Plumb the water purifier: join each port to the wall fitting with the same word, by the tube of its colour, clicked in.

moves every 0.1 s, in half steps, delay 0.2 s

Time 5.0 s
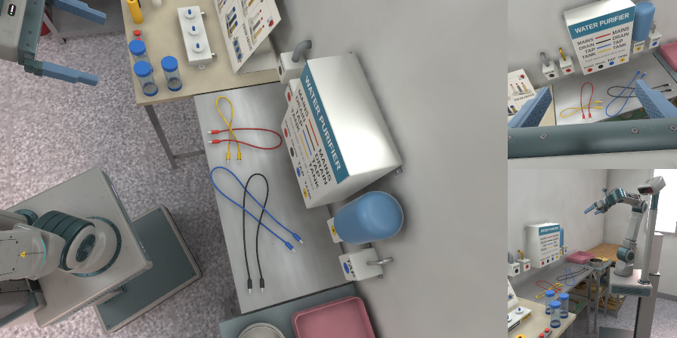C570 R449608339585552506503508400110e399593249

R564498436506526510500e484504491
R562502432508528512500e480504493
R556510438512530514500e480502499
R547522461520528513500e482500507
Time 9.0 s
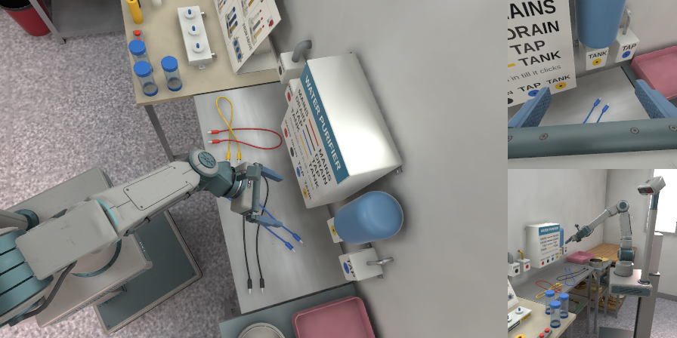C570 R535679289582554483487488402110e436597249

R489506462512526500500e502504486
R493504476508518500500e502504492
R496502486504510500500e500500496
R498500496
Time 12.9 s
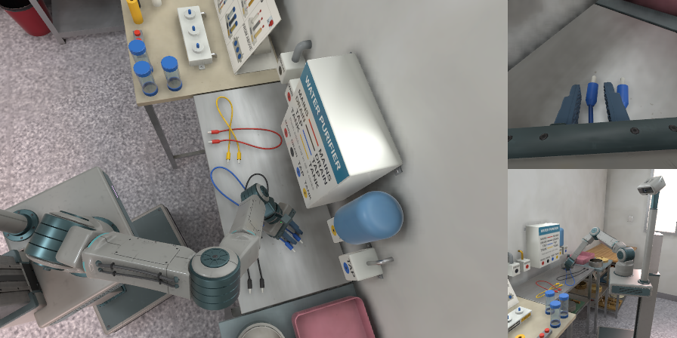C570 R564755277568557454444500417030e498659248

hold
R500500500
hold
hold
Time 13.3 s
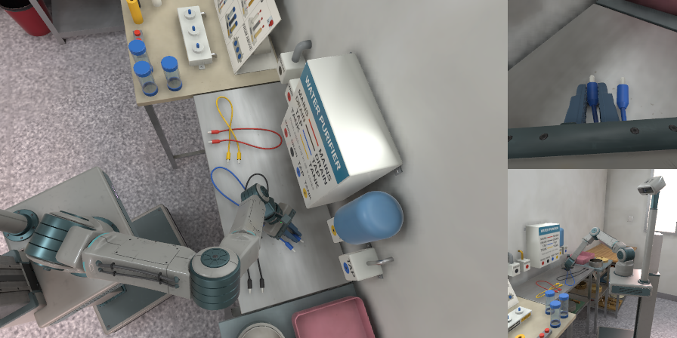C570 R564755277568557454444500417014e498659248

hold
R498476502500498500500
R496452506500494500500
R489428522500486502500
R481422541500476502500e470432489
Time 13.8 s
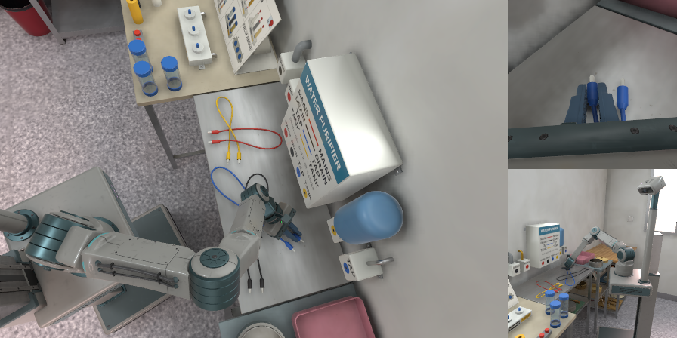C570 R564752278569557455445500417014e498658248

R472426559500466502500e468434491
R466438567500462500500e470442493
R462448573500462500500e472450497
R462454575500460502500
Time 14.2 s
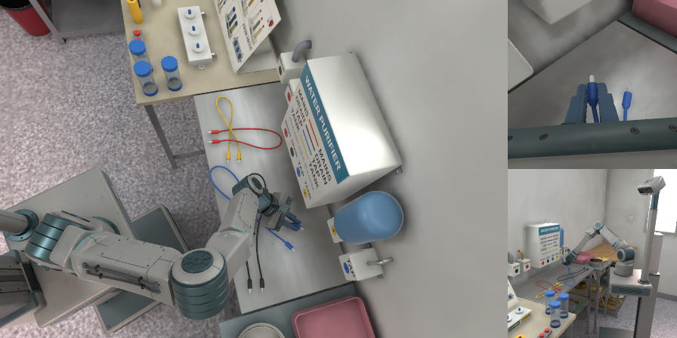C570 R560737287575558468461500408014e492645246

R460458573500460502500
R460456573500460502500
R458456573500460502500
R460456573500460502500
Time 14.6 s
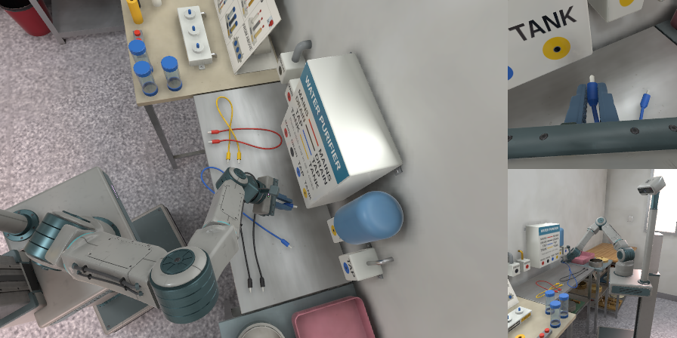C570 R552728302581558490488500401014e486635246

R468460569500462502500
R480464563500466502500
R501476546500474500500
R517486531502482500500
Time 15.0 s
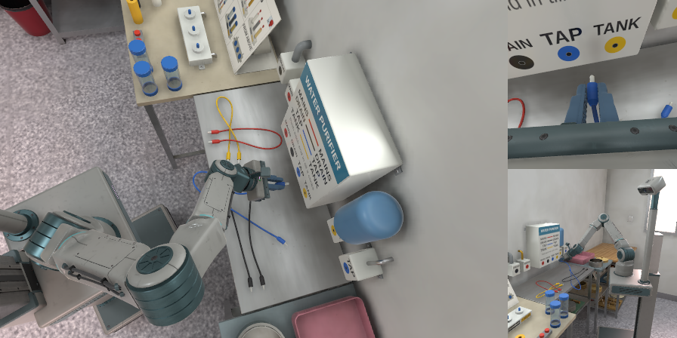C570 R545719316580560512515499401014e480627247

R518496513502490500500
R508498504
R500500500
hold
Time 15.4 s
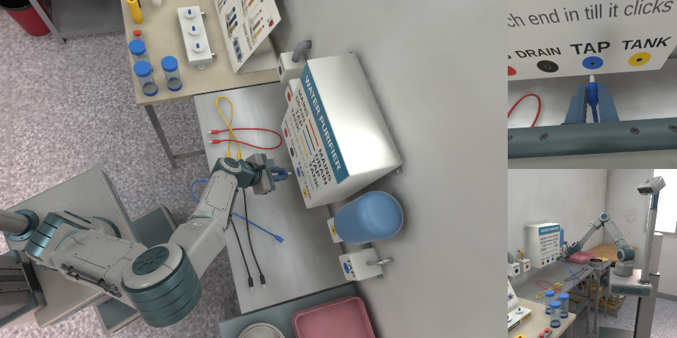C570 R547717322578559521526500403014e479625247

hold
R512502502
R524502503e510512498
R530502503
R526500503
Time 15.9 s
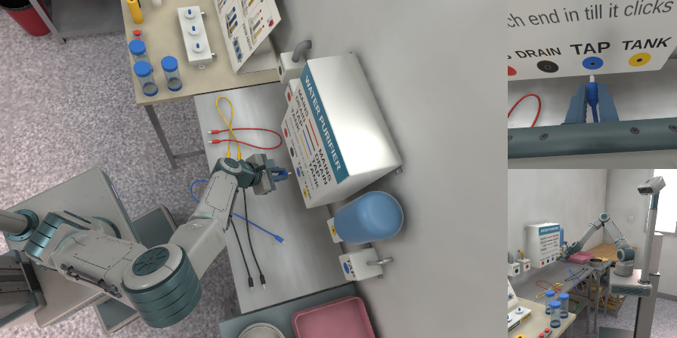C570 R548717322578559521526500404014e479626246

R522498505
R522500505
R530500505
R536498505
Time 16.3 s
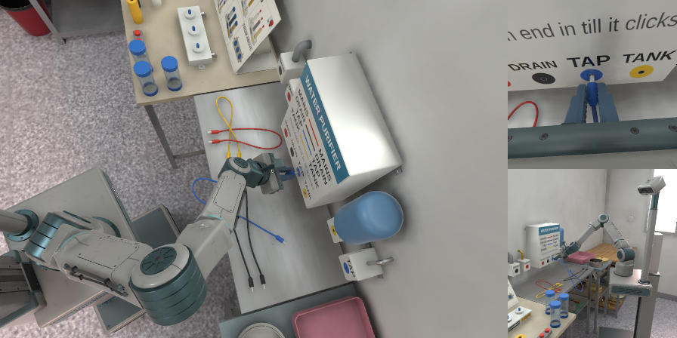C570 R553717323578559521526500403014e481628247

R530498503500500498500
R520500501
R508498500
R498498498
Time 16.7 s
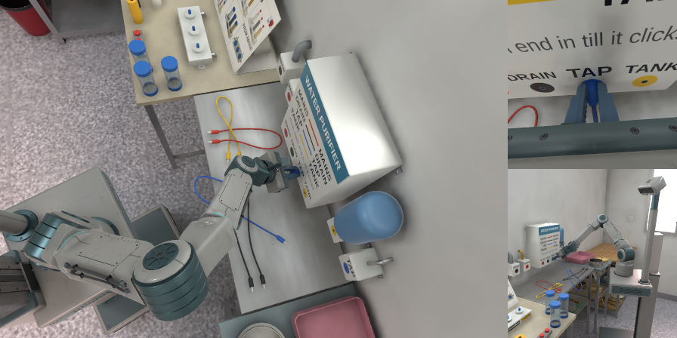C570 R556717324576561521527500404014e482629248

R496498498
hold
hold
R498498498500500500517
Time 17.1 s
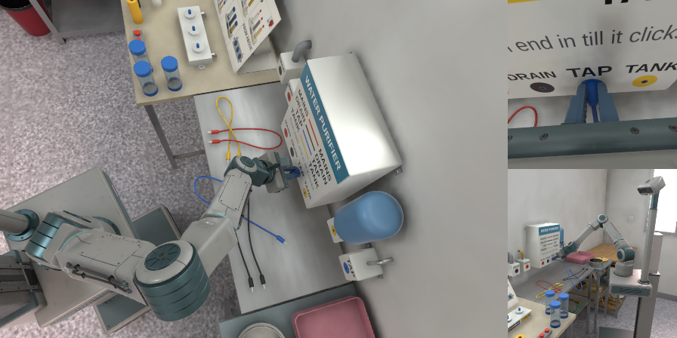C570 R556717324577559521527500404014e482629248

hold
hold
hold
R492492498
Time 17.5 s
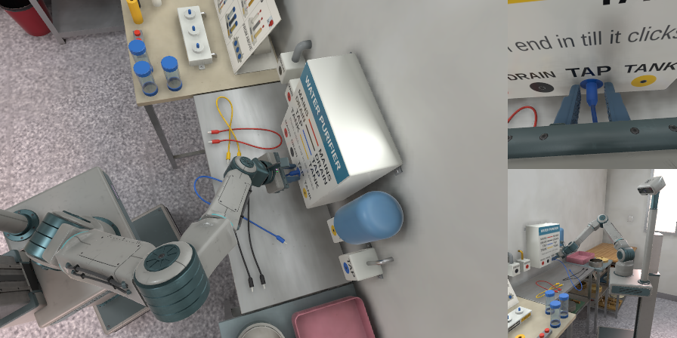C570 R556717323578559521527500404031e482629248

R476478495
R459468481500504500500
R449466462500514500500
R454480439500524500500
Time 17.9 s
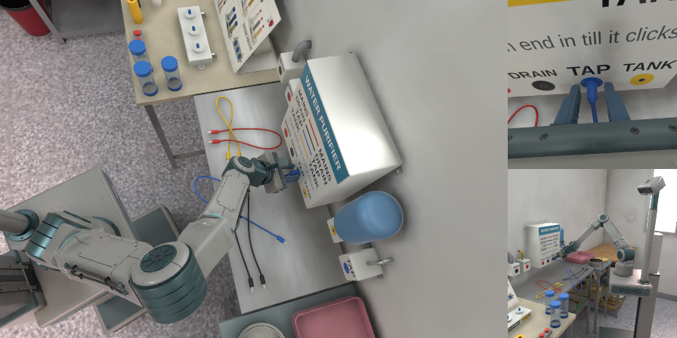C570 R554715323578559521527500404031e480627247

R468502427500534500500
R482522421500540500500
R489530418500542500500e512512494
R489532418498540500500
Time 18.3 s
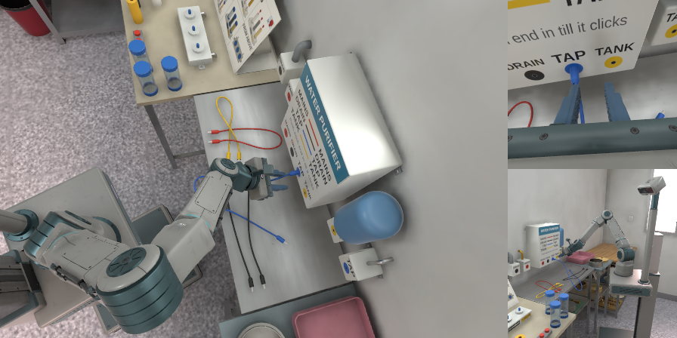C570 R545711312580559510512500401031e472619245

R487532416498540500500
R485530418500542498500
R485530418500542498500
R485530418498542500500
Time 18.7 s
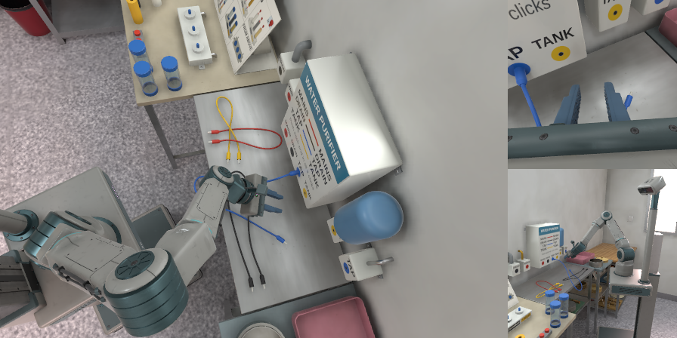C570 R542717295580559487484500401031e475621244

R483530418498540500500
R484528420500540500500e516524488
R483530418500542500500e515526484
R483530418500542500500e516526486
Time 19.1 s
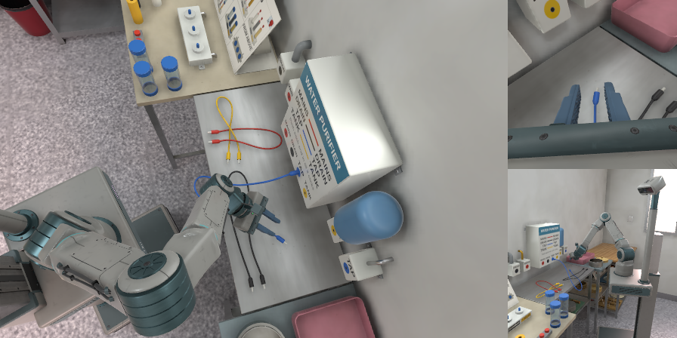C570 R539723279573558464456500410031e478625244

R482530421498540500500e514524486
R482532423498540500500e515528484
R484540428500542500500
R486548440500540500500
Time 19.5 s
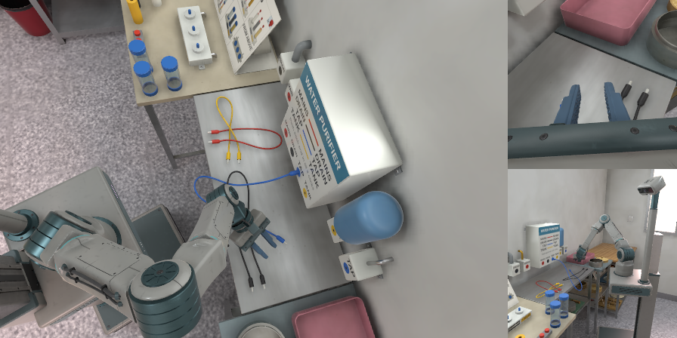C570 R535729262560558445432500426031e480630240

R489558454498538500500
R493560470498532500500
R496552484500524500500
R498534494500516500500e520538499
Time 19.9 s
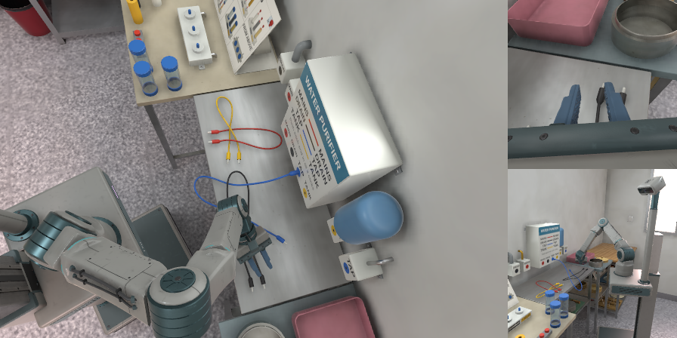C570 R532739250542557430414500448031e486639238

R498516498
hold
hold
hold
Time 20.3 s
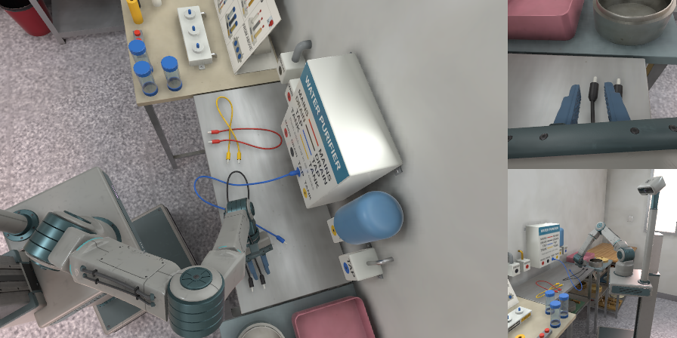C570 R532747248533557425409499460031e490647239

R504510492502496500500
R506520486502494498500
R504528484
R504528490500496500500
